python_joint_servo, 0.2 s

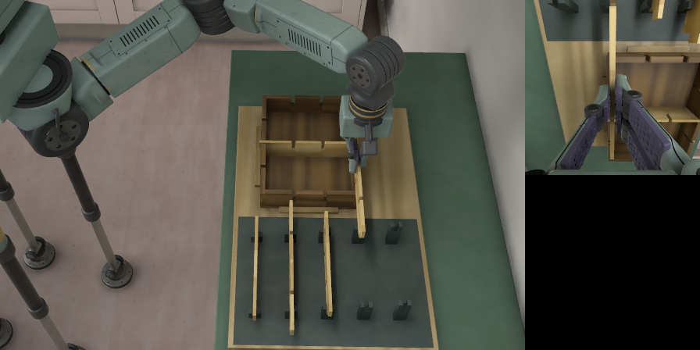R joints -55 106 81 83 76 101 44, 774 119 134, 1 0 -100, -96 -27 -1, 4. Torso joints 565. Camera 821 -640 1147, -16 55 -82, 96 29 0
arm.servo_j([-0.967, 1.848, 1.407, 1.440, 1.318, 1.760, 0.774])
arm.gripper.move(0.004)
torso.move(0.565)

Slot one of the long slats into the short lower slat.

arm.servo_j([-1.112, 1.840, 1.375, 1.537, 1.303, 1.771, 0.816])
arm.gripper.move(0.000)
